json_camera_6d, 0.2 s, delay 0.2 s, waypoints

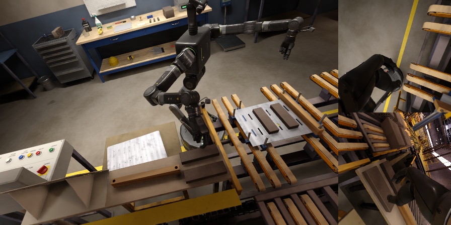R 149 145 840, -8 85 52, 48 49 -72, 43, tips 15 18 125, 24 76 126, 6 76 125, -10 41 66, -22 39 59. L 862 -408 1245, -19 96 19, -46 9 -89, 28, tips 15 -26 124, 24 -68 125, 6 -68 125, -10 -40 66, -21 -39 59. Base. Camera 1065, -18 -69 -70
{"right": {"position": [0.149, 0.145, 0.840], "rotation": [0.872, -0.196, 0.449, 0.484, 0.493, -0.723], "gripper": 0.043, "thumb": [0.015, 0.018, 0.125], "index": [0.024, 0.076, 0.126], "middle": [0.006, 0.076, 0.125], "ring": [-0.010, 0.041, 0.066], "little": [-0.022, 0.039, 0.059]}, "left": {"position": [0.862, -0.408, 1.245], "rotation": [0.869, 0.256, -0.424, -0.457, 0.086, -0.885], "gripper": 0.028, "thumb": [0.015, -0.026, 0.124], "index": [0.024, -0.068, 0.125], "middle": [0.006, -0.068, 0.125], "ring": [-0.010, -0.040, 0.066], "little": [-0.021, -0.039, 0.059]}, "base": [0.000, 0.000, 0.000]}

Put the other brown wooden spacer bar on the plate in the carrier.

{"right": {"position": [0.014, 0.193, 0.809], "rotation": [0.956, -0.048, 0.288, 0.259, 0.596, -0.760], "gripper": 0.044, "thumb": [0.015, 0.018, 0.125], "index": [0.024, 0.076, 0.126], "middle": [0.006, 0.075, 0.125], "ring": [-0.010, 0.041, 0.065], "little": [-0.021, 0.039, 0.059]}, "left": {"position": [0.863, -0.408, 1.245], "rotation": [0.869, 0.257, -0.423, -0.457, 0.085, -0.885], "gripper": 0.028, "thumb": [0.015, -0.026, 0.124], "index": [0.024, -0.069, 0.125], "middle": [0.006, -0.068, 0.125], "ring": [-0.010, -0.041, 0.065], "little": [-0.021, -0.039, 0.059]}, "base": [0.000, 0.000, 0.000]}
